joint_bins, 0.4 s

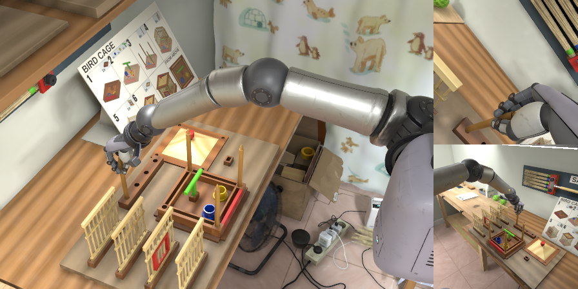R joints 105 5 -5 53 -1 -15 8, 689 -230 144, 0 0 -100, 98 -20 0, 2, tips 14 31 104, 20 43 104, 5 49 106, -8 32 52. Torso joints 824. Base. Camera 278 583 1019, 15 -73 -67, -98 -21 0

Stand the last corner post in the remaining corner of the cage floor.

144 128 127 141 127 126 127 0 128 128 128 128 128 128 128 128 128 128 128 128 128 128 128 128
